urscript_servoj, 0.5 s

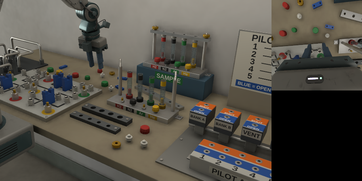R joints 1 20 -10 112 8 39 -16, 541 -76 963, 17 0 -98, 0 -100 0, 37. Torso joints 490. Base. Camera -357 -849 1369, 77 49 -40, 55 -83 3
servoj([0.0226, 0.3413, -0.1738, 1.9577, 0.1372, 0.6793, -0.2834])
rq_move(168)
set_torso([0.490])
set_base([0.000, 0.000, 0.0000])

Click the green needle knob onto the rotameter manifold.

servoj([-0.1631, 0.5033, -0.1496, 1.8016, 0.1045, 0.6675, -0.0418])
set_base([0.000, 0.000, 0.0001])
